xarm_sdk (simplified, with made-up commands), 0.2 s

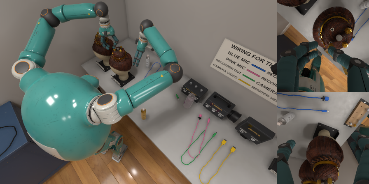R 496 -147 281, -1 20 -98, -100 -6 0, 122, tips 0 -70 145, 12 69 146, -12 70 146. L 449 39 345, 0 0 -100, 39 -92 0, 20, tips 0 19 146, 12 -18 147, -12 -18 147. Base. Camera -142 -478 948, 48 27 -84, 44 -90 -4
right.set_servo_cartesian([496.2, -146.9, 280.7, -179.9, 11.8, -86.5])
right.set_gripper_position(823)
right.move_thumb(0.0, -70.1, 145.2)
right.move_index(11.5, 68.6, 146.5)
right.move_middle(-11.5, 69.5, 146.5)
left.set_servo_cartesian([448.9, 38.8, 344.6, 179.7, 0.1, 23.1])
left.set_gripper_position(138)
left.move_thumb(0.0, 19.5, 145.7)
left.move_index(11.5, -18.1, 146.6)
left.move_middle(-11.5, -18.2, 146.6)
base.move(0.0, 0.0, 0.0)

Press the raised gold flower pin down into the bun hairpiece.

right.set_servo_cartesian([496.3, -147.0, 280.5, -180.0, 11.7, -86.5])
right.set_gripper_position(824)
right.move_thumb(0.0, -69.5, 145.2)
right.move_index(11.5, 68.7, 146.4)
right.move_middle(-11.5, 69.7, 146.5)
left.set_servo_cartesian([450.0, 37.9, 333.6, 179.9, 0.1, 23.1])
left.set_gripper_position(142)
left.move_thumb(0.0, 19.3, 145.0)
left.move_index(11.5, -18.0, 146.7)
left.move_middle(-11.5, -18.4, 146.4)
base.move(0.0, -0.2, 0.0)
